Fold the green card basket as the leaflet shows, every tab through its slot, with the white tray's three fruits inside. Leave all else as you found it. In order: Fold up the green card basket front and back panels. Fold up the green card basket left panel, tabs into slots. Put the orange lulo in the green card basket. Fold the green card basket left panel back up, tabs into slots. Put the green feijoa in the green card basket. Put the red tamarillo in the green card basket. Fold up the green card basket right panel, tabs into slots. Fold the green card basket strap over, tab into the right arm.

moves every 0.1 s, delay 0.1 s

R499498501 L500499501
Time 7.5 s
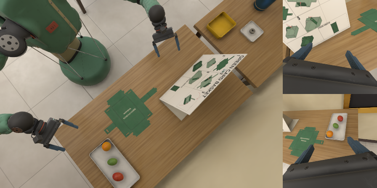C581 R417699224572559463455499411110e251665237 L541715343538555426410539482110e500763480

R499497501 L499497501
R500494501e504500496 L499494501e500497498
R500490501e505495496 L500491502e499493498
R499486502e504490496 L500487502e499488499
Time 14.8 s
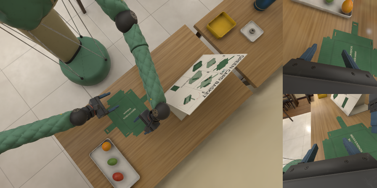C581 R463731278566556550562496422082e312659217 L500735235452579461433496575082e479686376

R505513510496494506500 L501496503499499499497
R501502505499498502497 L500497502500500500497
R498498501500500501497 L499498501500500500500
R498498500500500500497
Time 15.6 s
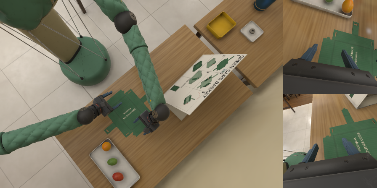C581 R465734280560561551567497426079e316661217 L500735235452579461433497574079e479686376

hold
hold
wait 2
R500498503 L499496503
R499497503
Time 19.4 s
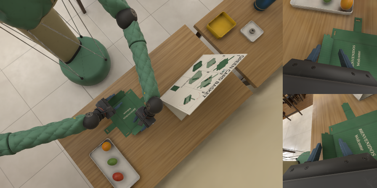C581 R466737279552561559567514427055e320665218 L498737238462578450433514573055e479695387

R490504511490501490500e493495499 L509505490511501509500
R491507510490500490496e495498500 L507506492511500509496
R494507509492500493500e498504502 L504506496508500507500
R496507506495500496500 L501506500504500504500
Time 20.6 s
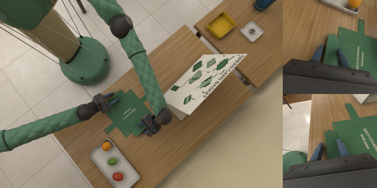C581 R462742282562562548567490426045e316664218 L502743233449579465433490574044e475681367

R506494495 L494494508
R504489497499500499500 L495488506
R504487496499500499497 L494487506500500501497
R505487495500500500494 L494488507
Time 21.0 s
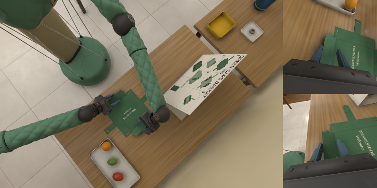C581 R464739280562562548567490427045e317663218 L500739236450579464433490573045e477684372

R506487494 L493488508
R507489493499501500494 L492490509501500500492
R508491493 L492491510
R508493493 L492492510
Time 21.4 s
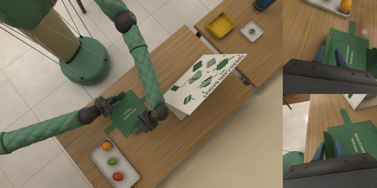C581 R467735277562562548567490426035e318661217 L497735239450579464432490573036e479687377

R508495492 L491495511
R509497490 L489498512
R510500490 L489501513e495510504
R510503491 L489502513
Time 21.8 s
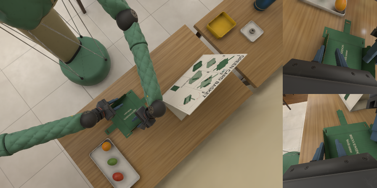C581 R471734272562562548567490426035e320662217 L493735243450579465432490573036e480692384

R509505492 L490505512
R508507492 L492506510
R507509493 L493509509
R506510495 L493510508
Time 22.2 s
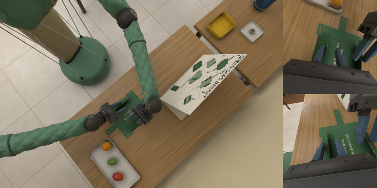C581 R475738268562562548567490426035e323665218 L489738247450579465433490573036e479697388

R504509497 L495508506
R502508498 L497507504
R501506500e507505502 L498505503
R500503501 L498503503
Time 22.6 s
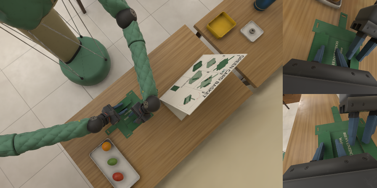C581 R476742267562562548567490426035e324667219 L488742249450579464433490573036e478699390

R500500501
L499502502
hold
hold
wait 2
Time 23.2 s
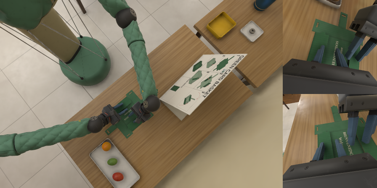C581 R476742267563562548567490426035e324667219 L488742249450579464433490573036e478699390

hold
L499501502
R499496502498500501500 L500497501
R497491504497500503500 L501492499501500499500
R496486506496500505500 L503487497501500498500
R494485508496501507500 L505485495501501497500
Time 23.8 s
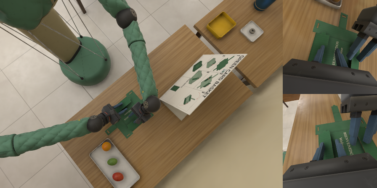C581 R476739268560566546567490426035e325663217 L489740248451580465432490573035e479697389

R492487512496501509500 L507486493500501495500
R491490514496500511500 L509488491499500494500
R490493514496500512500 L510493489499500494500
R489498514496501511495 L510498488499500494495
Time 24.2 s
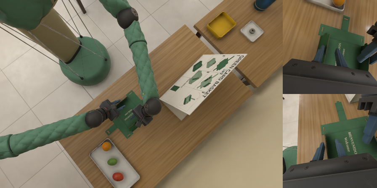C581 R472736272551575541567495426035e327660216 L492736244456583465433495574035e481693386

R491506515496500510500 L508505488500500495500
R494512515496500508487 L506511489500500496487
R497514510497500505500 L503513493500500497500
R498512505 L500512499e489499485
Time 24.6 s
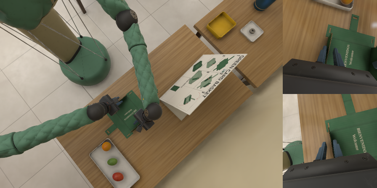C581 R469740278540584536567500426022e332661216 L496740238462586465433500574022e479688379

R499506502 L499506502
hold
hold
R500499501500500500478 L500498501500500500478
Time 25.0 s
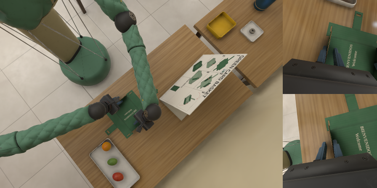C581 R469742278540584536567500426022e333661216 L495742238462586465433500574022e478690379

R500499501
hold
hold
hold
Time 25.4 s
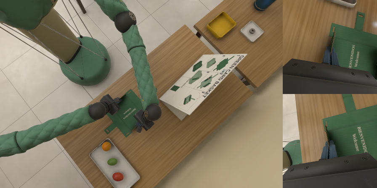C581 R469742278540584536567500426001e333661216 L496743238462586466433500574001e478690379

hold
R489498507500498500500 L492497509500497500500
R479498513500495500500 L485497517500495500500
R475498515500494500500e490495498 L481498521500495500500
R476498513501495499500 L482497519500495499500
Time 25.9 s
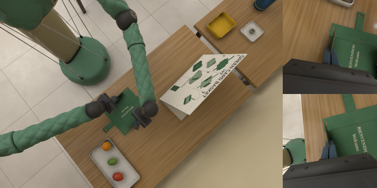C581 R462742282538584539571500430001e328660216 L490742244464586464429500570001e479696387

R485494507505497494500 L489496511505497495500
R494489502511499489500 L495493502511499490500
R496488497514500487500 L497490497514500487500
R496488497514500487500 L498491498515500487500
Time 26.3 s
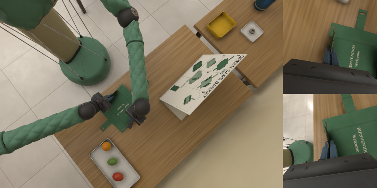C581 R457739283547572551573500432002e318658216 L487740245477594474427501568001e481692385

R496487497514500487500 L497491499515500487500
R496488497514500487500 L497491500514500487500e492476465
R495489496513501487500 L497491499514500486500e488476463
R495489495513501487500 L496492498514500487500e485476462
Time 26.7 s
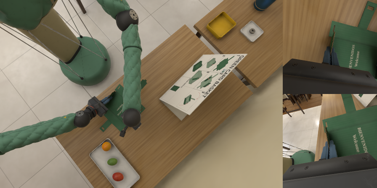C581 R456734281559549564574500432001e308662219 L486737244496600495426501568001e480682374

R495491495513501488500 L496493497514501487500
R495492495513501488500 L496493497514501487500
R498497499504501496500 L498496501505500496500
R502504505493501507500 L502500505494500506500
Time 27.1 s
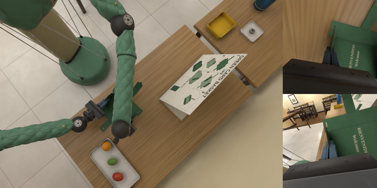C581 R454731279565531570574500432001e301670224 L484735242510599510427501568001e477675365

R506508508487500513500e520488490 L506504508488500512500
R507509508486500514500e519495493 L505504507486500513500
R505509506486501514500e522494493 L503504506486500513500
R503509505486501513500 L502505505486500513500
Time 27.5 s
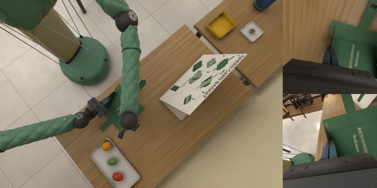C581 R456735282556556561573501432001e309664220 L486738245492599490427501568001e481684377

R503510504486500513500 L502506504486500513500
R503510504486500513500 L502506504486500514500
R503511504485501513500 L502506504486500514500e491524515
R502510504486501513500 L501506504485500514500
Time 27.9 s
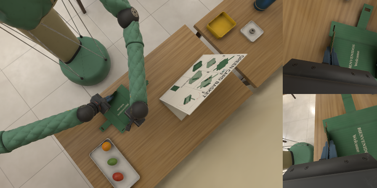C581 R458740283543577546573500432001e319662217 L487741245473591470427500568001e481694387

R502504504486500514500 L501500504485500514500
R502495503486500513500 L502491504485500514500
R502491503486500512500 L502487504485500513500
R502491504486500513500 L502486505486500514500
